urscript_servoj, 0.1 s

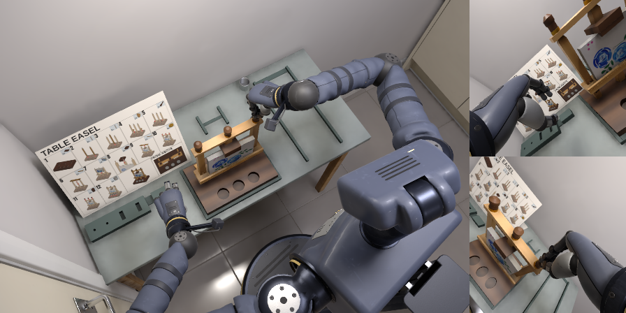R joints 67 40 -61 128 48 -96 64, 480 -105 352, 3 1 -100, 99 17 3, 0, tips 16 43 123, 24 48 125, 6 45 122, -10 42 60, -21 40 54. L joints 79 70 -116 127 -9 -37 92, 483 213 208, 35 -14 -93, -86 35 -37, 38, tips 15 -20 124, 23 -73 126, 6 -73 125, -10 -41 66, -22 -40 59. Torso joints 766. Base. Camera 105 339 1405, 28 -27 -92, -67 -74 1
servoj([1.1779, 0.7023, -1.0704, 2.2280, 0.8345, -1.6717, 1.1127]) # right
rq_move(255) # right
set_thumb([0.016, 0.043, 0.123]) # right
set_index([0.024, 0.048, 0.125]) # right
set_middle([0.006, 0.045, 0.122]) # right
set_ring([-0.010, 0.042, 0.060]) # right
set_little([-0.021, 0.040, 0.054]) # right
servoj([1.3795, 1.2193, -2.0256, 2.2116, -0.1499, -0.6490, 1.6099]) # left
rq_move(153) # left
set_thumb([0.015, -0.020, 0.124]) # left
set_index([0.023, -0.073, 0.126]) # left
set_middle([0.006, -0.073, 0.125]) # left
set_ring([-0.010, -0.041, 0.066]) # left
set_little([-0.022, -0.040, 0.059]) # left
set_torso([0.766])
set_base([0.000, 0.000, 0.0000])

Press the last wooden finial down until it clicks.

servoj([1.1626, 0.7067, -1.0830, 2.2191, 0.8268, -1.6594, 1.1065]) # right
set_thumb([0.017, 0.056, 0.118]) # right
set_index([0.020, 0.039, 0.120]) # right
set_middle([0.006, 0.041, 0.121]) # right
set_ring([-0.010, 0.041, 0.059]) # right
set_little([-0.020, 0.040, 0.055]) # right
servoj([1.3844, 1.2135, -2.0261, 2.2071, -0.1392, -0.6485, 1.6056]) # left
rq_move(152) # left
set_ring([-0.010, -0.041, 0.065]) # left
set_torso([0.765])
